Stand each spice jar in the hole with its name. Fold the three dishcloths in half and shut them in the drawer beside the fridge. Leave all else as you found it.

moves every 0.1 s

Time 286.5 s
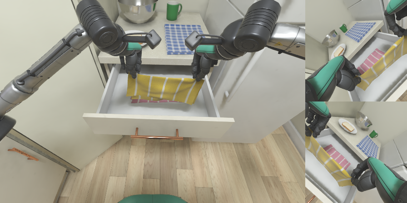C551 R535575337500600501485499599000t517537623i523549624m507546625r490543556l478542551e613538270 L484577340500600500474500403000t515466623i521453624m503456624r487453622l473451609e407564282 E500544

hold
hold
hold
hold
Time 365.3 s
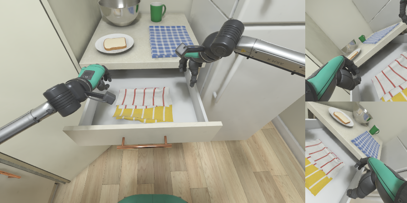C551 R532588352500600500476500597073t515503624i524590625m506591625r490540566l479539560e606544277 L454594345506586551490552415009t515464623i521441625m504439625r488439621l472437610e384571246 E500544

R510495489 L498502482516498498500t500501500i500501500m500499500
R510495489 L498505477516498498500t499505501i500497501m500499500
R511495489 L498507471517498499500t499508503
R510495489 L498509465517497499500e500505463
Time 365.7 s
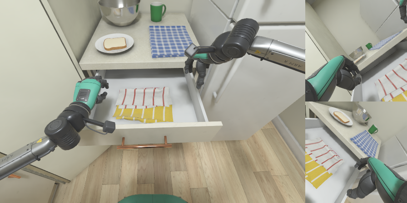C551 R536587348500600500476500597073t515503624i524590625m506591625r490540566l479539560e611543272 L454595336506572569493569428011t515466624i521441625m504439625r488439621l472437610e383574232 E500544

R510495489500501500500 L498511462516497499500e501503464
R510495489 L497512462516497499500e502502467
R510496490 L497512462517497499500e503502472
R510495490 L498512462516497499500e505502477
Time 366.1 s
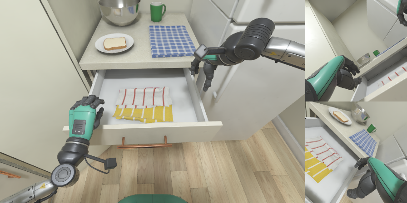C551 R541584343500600500477500597073t515503624i524590625m506591625r490540566l479539560e615541267 L453599318504550586497586450012t515467625i521440625m504439625r488439621l472437610e383574218 E500544

R510495489 L499514461515496499500e506504481
R510495489 L498516461512495499500e508505483
R510496489 L498519462510495500500
R510495490 L499523465507496500500
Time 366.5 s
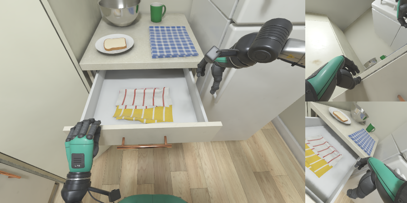C551 R545583338500600500477500597073t515503624i524590625m506591625r490540566l479539560e618540261 L453605302499535594500594465008t516463624i521440625m504439625r488439621l472437610e386576210 E500544

R510495490 L499528470504496500500
R510495490500501500500 L499533481500497500500
R510495489 L500538492497498500500t500501500
R509496490 L500535501496499500500
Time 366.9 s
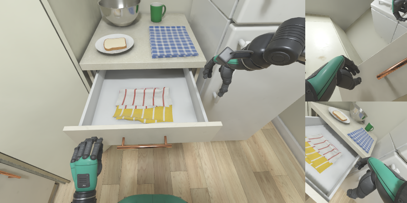C551 R550580333500600501478499598073t515503624i524590625m506591625r490540566l479539560e621538255 L453620294496535594502594465012t515467625i521440625m504439625r488439621l472437610e391581206 E500544

R508496492 L499530507495500500500
R506497493 L499521510495500500500
R505498495 L499513510496500500500
L499506506
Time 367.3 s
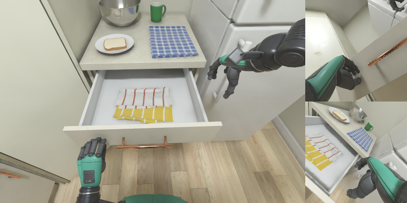C551 R552579331500600500478499598073t515503624i524590625m506591625r490540566l479539560e623537251 L452628298497540592502592460012t515467625i521440625m504439625r488439621l472437610e394584207 E500544

hold
L500500500
hold
L500500501
L500499504
L500499507
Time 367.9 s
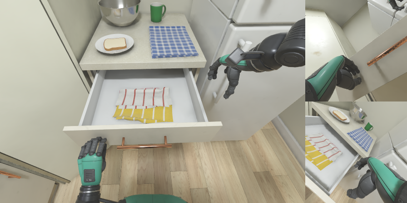C551 R552579331500600500478500598073t515503624i524590625m506591625r490540566l479539560e623537251 L452628299497540591502591460012t515467625i521441625m504439625r488439621l472437610e395585208 E500544

L500500512500499500500
L499501517i501497501
R500500501 L499501521m500499501
L499500523i501496502
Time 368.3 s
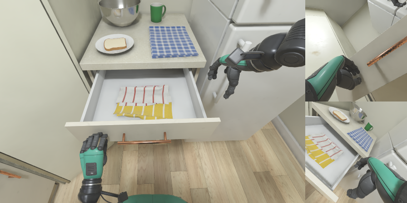C551 R552579331500600500478500598073t515503624i524590625m506591625r490540566l479539560e623537251 L452628305496540591502592460011t515467625i521442625m504440624r488439621l472437610e396587210 E500544

L499499523499500500500m500499502
L499500522i500495502
L499500522i500494501
L499499522
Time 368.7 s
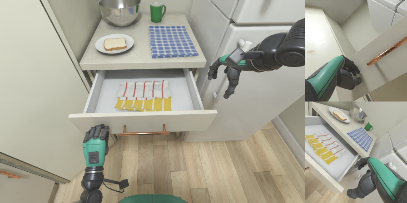C551 R552579331500600500478500598073t515503624i524590625m506591625r490540566l479539560e623537251 L452629313496541591502591459011t515467625i521441625m504440626r488439621l472437610e397589214 E500544

L499499522i500494501
L499499522
L499499522i500494501m500498500
L499498522
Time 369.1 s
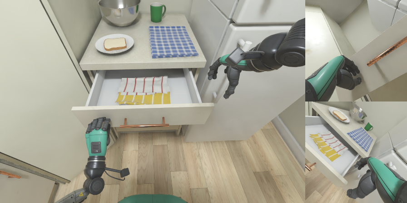C551 R552579331500600500478500598073t515503624i524590625m506591625r490540566l479539560e623537251 L451629322496541591502591459011t515467625i521441625m504440626r488439621l472437610e399591218 E500544

L499498522i500493501
L499499523i501493502m500497501
L498499523
L498498522i501493503
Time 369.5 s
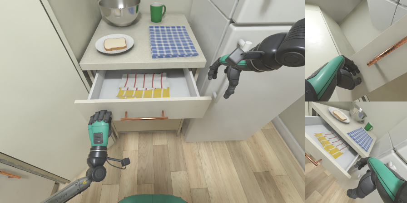C551 R552579331500600500478500598073t515503624i524590625m506591625r490540566l479539560e623537251 L451629330496541591502591459012t515467625i521440625m504440625r488439621l472437610e401593223 E500544

L499498522i500493502
L499498522500500500500i500493502m499498501
L499498522
L499498522
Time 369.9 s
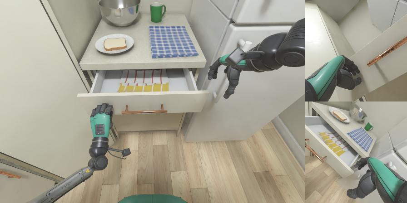C551 R552579331500600500478500598073t515503624i524590625m506591625r490540566l479539560e623537251 L451629339496541591502591459012t515467625i521440625m504439626r488439621l472437610e404594227 E500544

L499498523i500492502m500499500
L498498522
L498498522
L498498522m500501500
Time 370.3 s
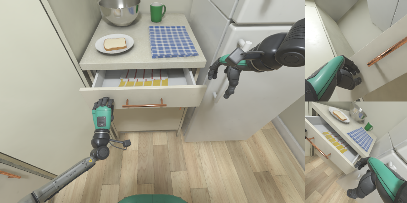C551 R552579331500600500478500598073t515503624i524590625m506591625r490540566l479539560e623537251 L450629347496541591502591459013t515467625i521440625m504438625r488439621l472437610e406596233 E500544

L498498522i501492502
L499498522
L499498522
L499498522
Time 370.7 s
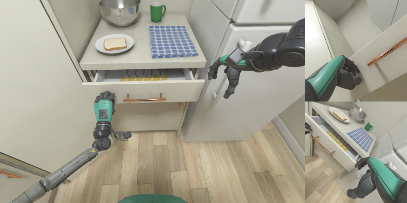C551 R552579331500600500478500598073t515503624i524590625m506591625r490540566l479539560e623537251 L450629356496541591502591459012t515467625i521440626m504439626r488439621l472437610e409596239 E500544

L499498522
L499498522499500500500i500492501
L499498522
L499498522
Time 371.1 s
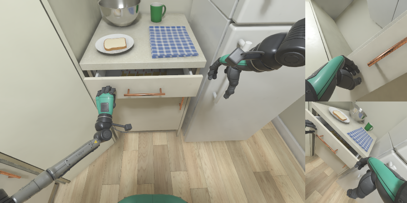C551 R552579331500600500478500598073t515503624i524590625m506591625r490540566l479539560e623537251 L449629365496542591502591458012t515467625i521440625m504439626r488439621l472437610e412596245 E500544

L499498522
L499498522
L498498522
L499498522
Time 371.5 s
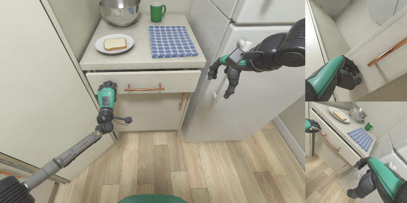C551 R552579331500600500478500598073t515503624i524590625m506591625r490540566l479539560e623537251 L449629373496542591502591458012t515467625i521440625m504440625r488439621l472437610e416596252 E500544

L499498522
L499498522i501492502
L499498520
L499498518
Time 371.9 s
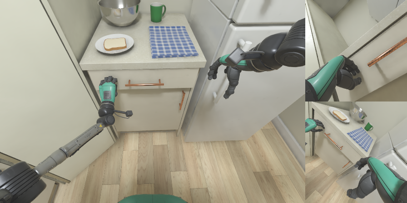C551 R552579331500600500478500598073t515503624i524590625m506591625r490540566l479539560e623537251 L449629381496542591502591458012t515467625i521439625m504439625r488439621l472437610e420594259 E500544

L499498514i500492503
L499498511
Li500493502
L500498503i500495501
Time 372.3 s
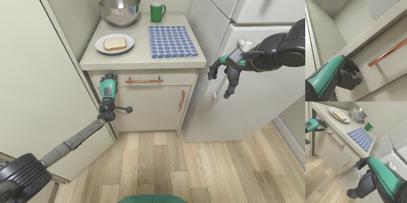C551 R552579331500600500478500598073t515503624i524590625m506591625r490540566l479539560e623537251 L448628386496542591502591458016t515467625i521433628m504439625r488439621l472437610e422592263 E500544

Li500504499
Li500507498
Rt500498500i500503500m500502500 L500499499t500502500i500505498m500498500r500498500l500498500
Rt500492500i500508500m500508500 L500499495t500508500i500496499m500493500r500493500l500493500
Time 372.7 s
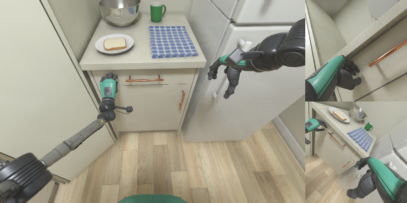C551 R552579331500600500478500598074t515502624i524591625m506591625r490540566l479539560e623537251 L448628386496542591502591458013t515467625i521438626m504439626r488439621l472437610e422592263 E500544

Rt500487499i500513500m500513500 L499498491499500500500t500513500i500488500m500487500r500487500l501490500
R500499499t500488498i500511499m500513500 L500497486498500500500t500517500i500484500m501485500r500486500l500487500
R500499498i500507499 L500496482498500500500t500518500i500482500m501484500r500483500l500482500
L500496478497500500500t500518500i500482500m500482500r500482500l500481498
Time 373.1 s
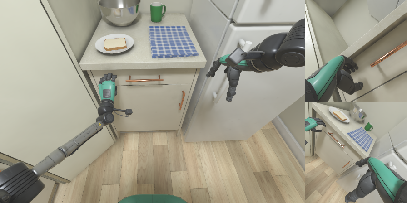C551 R552579330500600500478500598096t515489623i524603625m506605625r490540566l479539560e623537250 L448628380496545589502590455047t515484625i521422626m504423626r488423622l472421610e418594257 E500544

R500500499 L499495477497500500500t500518500i500482500m500481500r500482500l500482496
R500500499t501499500 L499495477497500500500t500518500i500483500m500481500r500485500l500485495
R500500498 L500494477497500500500t500517498i500485498m500483499r500483500l500487494
L499493477496500500500i500490498l500492496e490504475
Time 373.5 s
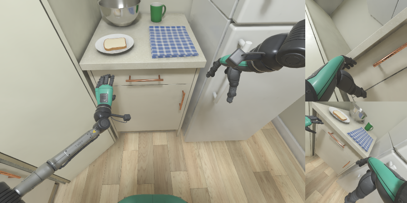C551 R552579330500600500478500598096t515487622i524606624m506606625r490540566l479539560e623537250 L448625370496549587502587451093t515507625i521398626m504399626r488401622l472400605e412596246 E500544

R500499499 L498492478495501500500
R500499499 L498490479494501500500m500498500
R500499499 L498487480493501500500
R500500498 L497487480492501500500
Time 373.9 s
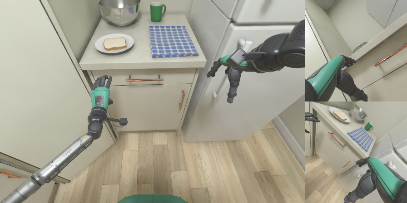C551 R552579329500600500478500598096t515487623i524606624m506606625r490540566l479539560e623536250 L447621360497557582501582443096t515512623i521394624m504394625r488394622l472396602e407595236 E500544

L497487480492502500500
R500500499 L497487480492502500500
R500500499499501500500 L497487480491502500500
L497487480491502500500
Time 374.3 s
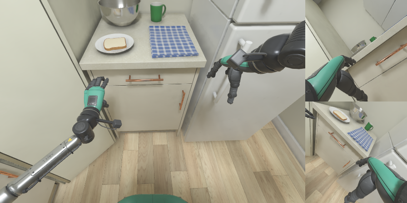C551 R552579329500600500479500598096t516487623i524606624m506606625r490540566l479539560e624536250 L446616351499567574500574433096t515512623i521394624m504394625r488394622l472396602e398590230 E500544

R499499499 L497487480491502500500
R499499498 L498487480491501500500
L498487481491501500500e477475500
R501500499 L497488482492502500500e478474501
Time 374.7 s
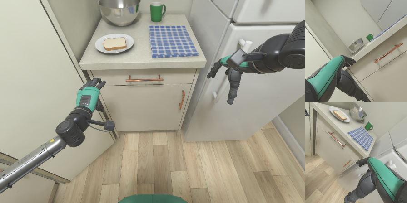C551 R552579328500600500479500598096t516487623i524606624m506606625r490540566l479539560e624536250 L445610342501576564498564424096t515512623i521394624m504394625r488394622l472396602e388581229 E500544

R500500499 L497490484493502500500e482477500
L498492488494501500500e488483500
R500499499 L499494492496501500500e492487501
L500497495
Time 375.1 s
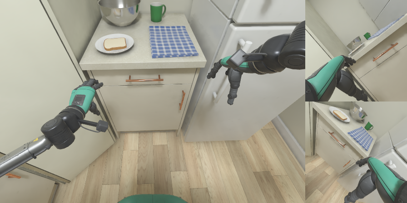C551 R552579328500600500479500598096t516487623i524606624m506606625r490540566l479539560e624536249 L444607336502582558496558418096t515512623i521394624m504394625r488394622l472396602e382573229 E500544

L500499498
hold
hold
hold
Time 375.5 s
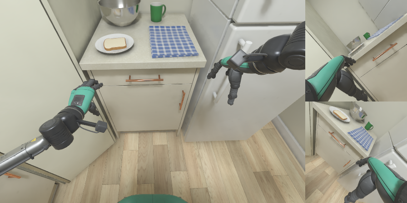C551 R552579328500600499479500598096t516487623i524606624m506606625r490540566l479539560e624536249 L444607336502582557496557418096t515512623i521394624m504394625r488394622l472396602e381572229 E500544

hold
hold
hold
hold
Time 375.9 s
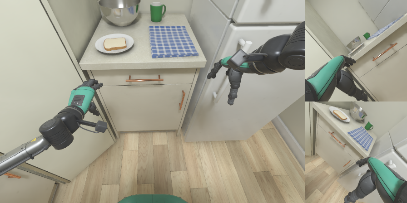C551 R552579328500600499479500598096t516487623i524606624m506606625r490540566l479539560e624536249 L444607336502582557496557418096t515512623i521394624m504394625r488394622l472396602e381572229 E500544

done
